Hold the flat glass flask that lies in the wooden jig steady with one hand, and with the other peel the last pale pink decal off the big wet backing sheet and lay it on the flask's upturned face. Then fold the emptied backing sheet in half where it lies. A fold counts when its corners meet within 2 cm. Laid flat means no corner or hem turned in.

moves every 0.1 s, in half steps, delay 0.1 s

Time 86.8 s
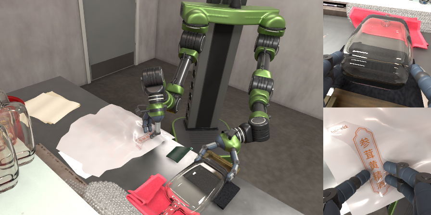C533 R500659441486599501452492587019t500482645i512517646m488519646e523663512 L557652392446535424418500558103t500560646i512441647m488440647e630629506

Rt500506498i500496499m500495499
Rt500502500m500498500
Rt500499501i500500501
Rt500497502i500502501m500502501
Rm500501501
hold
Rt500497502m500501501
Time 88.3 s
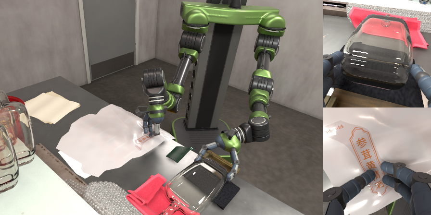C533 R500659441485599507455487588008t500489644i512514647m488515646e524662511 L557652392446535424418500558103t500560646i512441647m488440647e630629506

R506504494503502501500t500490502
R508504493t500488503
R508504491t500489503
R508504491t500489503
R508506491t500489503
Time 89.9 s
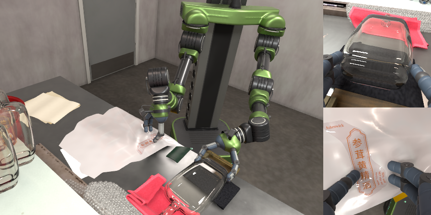C533 R502657438479598502450487586043t500464647i512524647m488524646e526661509 L557652391446536424418500558103t500560646i512441647m488440647e630629506

R494486502477466520500t500509499
R492492501477466520500t500510499 L503498503
R492494501477466520500
R490494501477466520500
R489494499477466520500
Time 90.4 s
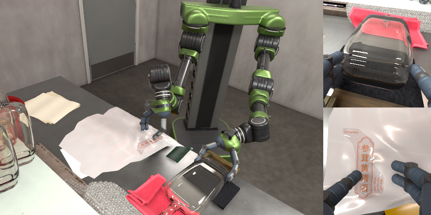C533 R500654438467592479431492572045t500468646i512530647m488530646e526667514 L557652392446535424418500558103t500560646i512441647m488440647e630629506

R489494499477466520500t500501500
R489496499477466520500 L501498504
R489496499477466520500
R489496499476466518500
R490496501476464518500
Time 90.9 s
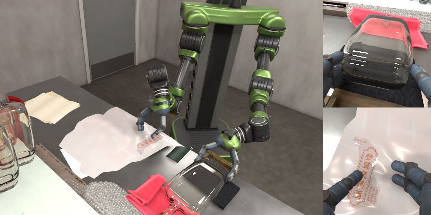C533 R498653437462582456417491555044t500469645i512530647m488530646e526672520 L557652392446535424418500558103t500560646i512441647m488440647e630629506

R492498501476464518500
R492500502478464516500
R494502502480462511500
R494504502484458507500
R494504502487456504500
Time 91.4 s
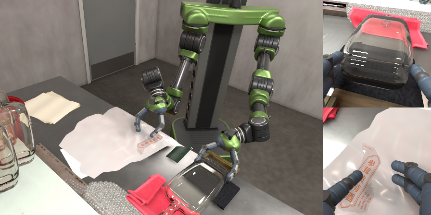C533 R496653436468569435407489534044t500469645i512530647m488530646e524677528 L557652392446535424418500558103t500560646i512441647m488440647e630629506

R497506503486456502500
R497506503486456502500
R497508503485456501500
R497508503488456502500
R497508503488456502500
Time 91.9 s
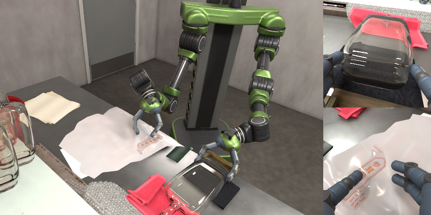C533 R495655436489562422401489505044t500469645i512530647m488530646e520677531 L557652392446535424418500558103t500560646i512441647m488440647e630629506

R499508503488458502500
R499512503490468501500
R501516502
R501520502
R501522502
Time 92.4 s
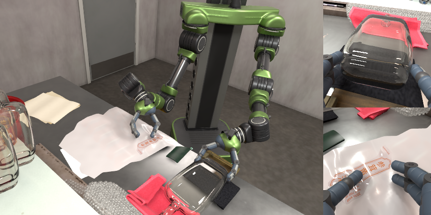C533 R495657436507557418402487483044t500469645i512530647m488530646e516676532 L557652392446535424418500558103t500560646i512441647m488440647e630629506

R501516502
hold
hold
hold
R503506501t500490500i500509500m500509501 Lm500509501
R505506503503500497500t500486500i500511500m500514501
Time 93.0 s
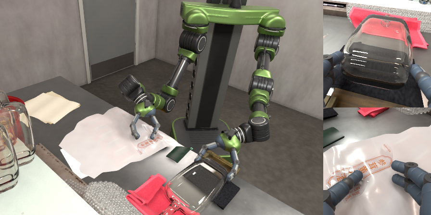C533 R495659436507556417402487482044t500469645i512530647m488530646e516677533 L557652392446535424418500558103t500560646i512441647m488440647e630629506

R508506504503500495500t500484500m500516500
R511506503t500485500m500509500
R511506503503500497500t500487500m500501500
R513506502m500497500
R511506503502500499500
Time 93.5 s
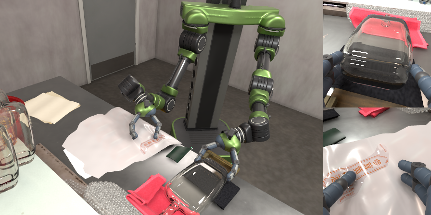C533 R496659436509556418402490483068t500457645i512540647m488544647e516677534 L557652392446535424418500558103t500560646i512441647m488440647e630629506

R511506503502500499500t500502500i500498500m500498500
Rt500511500i500494500m500494500
R507506502t500517498i500489499m500489499
Rt500518498i500489499m500486499
Ri500491499m500486499
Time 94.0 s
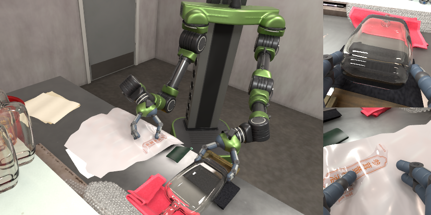C533 R497659436509557418402490483061t500463645i512536647m488545647e517678534 L557652392446535424418500558103t500560646i512441647m488440647e630629506

Rt500489501i500509500m500497500
Rt500486502i500512501
hold
Rt500494501
Rm500498501
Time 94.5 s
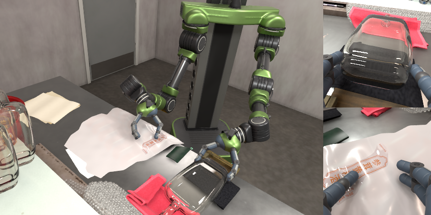C533 R498659436509557418402489482062t500462645i512539647m488542646e517678534 L557652392446535424418500558103t500560646i512441647m488440647e630629506

Rt500495501
Rt500495500
Rt500495500
Rm500498500
hold
Rm500497500
R503504501t500497500
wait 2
R503506501501502497500
R501508504
R501510504501504497500
Rt500499500
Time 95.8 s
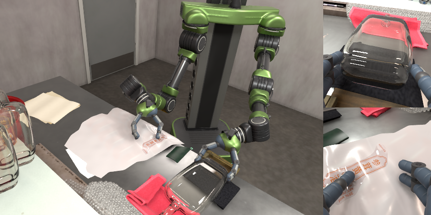C533 R498659436509556418402490483068t500456646i512541647m488542647e517678534 L557652392446535424418500558103t500560646i512441647m488440647e630629506

hold
Rt500500499m500496500
hold
Rt500501500
R497510503t500491501i500509500m500506501
R490508503504504494500t500486501i500512500m500511501
R486510502t500484500m500514500
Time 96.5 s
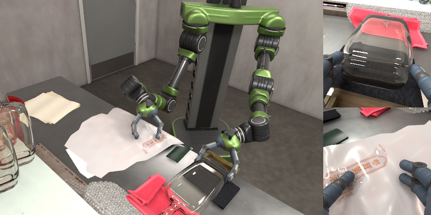C533 R497659437508556417402490484072t500455646i512545647m488542647e518678534 L557652392446535424418500558103t500560646i512441647m488440647e630629506

R487510500t500486499m500514499
R489510499503502497500t500491499m500512499
R491510499t500494499m500509499
R494508500t500501500i500498500m500499500
Rt500508500i500495500m500493500
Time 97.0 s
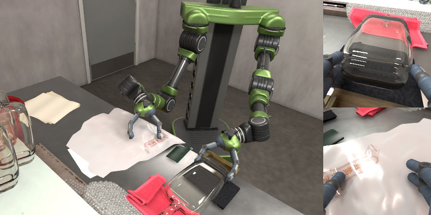C533 R495659436508556418401492485097t500440645i512552647m488556646e516678534 L557652392446535424418500558103t500560646i512441647m488440647e630629506

Rt500513501i500493500m500489501
hold
Rt500509501i500496500m500489501
Rt500505500
Rt500502500m500491500
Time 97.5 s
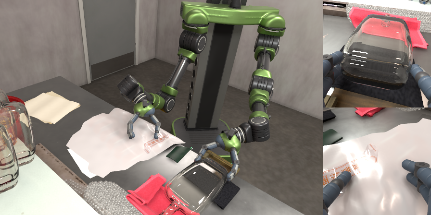C533 R495659436508556418401492485080t500451646i512545647m488553647e516677534 L557652392446535424418500558103t500560646i512441647m488440647e630629506

hold
R503506501503502497500t500502500i500499500m500491500
R503490501507506496500t500506500i500496500m500489500
R504474501510512492500t500508499i500494499m500487500
R511468501512522492500t500508499i500493499m500487500
R515468501513528494500t500508499i500492499m500489500
R520478502516536497500t500508500i500491500m500490500
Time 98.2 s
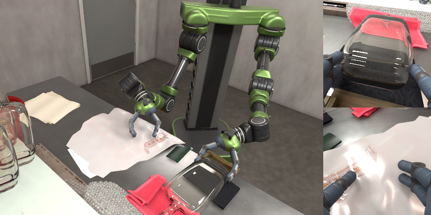C533 R495656436504561420400496492062t500460645i512539646m488540646e516676533 L557652392446535424418500558103t500560646i512441647m488440647e630629506

R522484503516540499500i500494501m500494501
R526488502516542499500t500511501i500489501m500489501
R526490502516542499500i500493500m500493500
R520492502512532498500t500503499i500497499m500497499
Rt500503500i500497500m500496500
